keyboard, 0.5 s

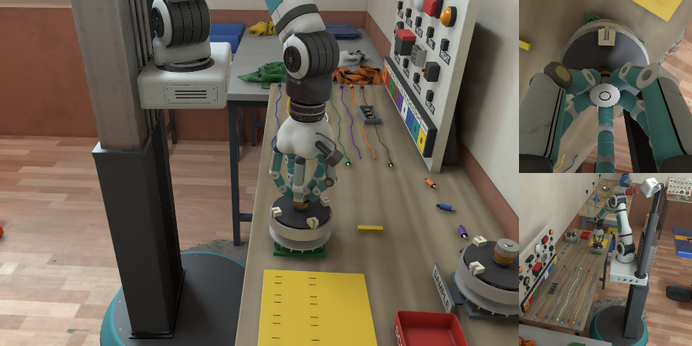R 78 445 689, -1 100 0, -85 -1 53, 27, tips 0 -22 147, 20 -7 146, 12 17 147, -12 18 146, -21 -7 146. Base. Camera 565, 0 51 86, 100 0 0

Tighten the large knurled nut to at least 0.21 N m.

> e9 z8 thumb 0 -7 0 index 8 -3 0 middle 5 6 1 ring -4 6 1 little -7 -3 0
